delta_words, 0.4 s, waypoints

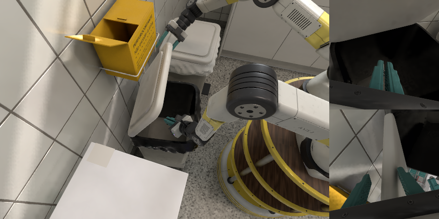R -31 687 767, -65 55 -52, 74 62 -26, 59. L -7 858 429, -54 62 56, 72 0 69, 7. Camera 1588, -2 87 50, 100 3 0

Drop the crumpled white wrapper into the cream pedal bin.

R left 1 tipaway 0 close 1 L right 3 down 61 away 62 tipaway 1 cw 8 open 2
